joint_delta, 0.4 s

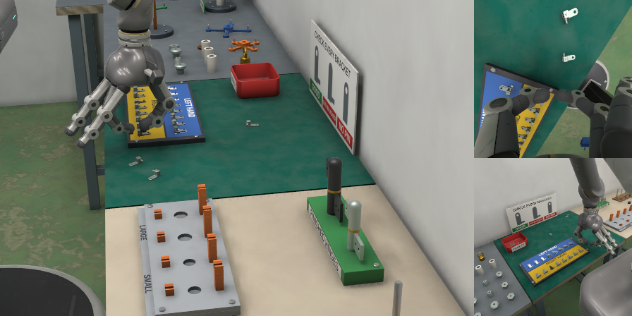R joints -24 42 -48 131 46 40 77, 420 -131 822, -5 -2 -100, -90 -43 5, 10, tips 0 -18 158, 30 122 160, 0 15 160, -30 123 158. Torso joints 758. Camera 521 -1571 1446, 6 90 -43, 100 -8 -2

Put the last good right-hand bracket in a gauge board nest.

R617513541461487479350501t500500500i500504496m500500500r500501499
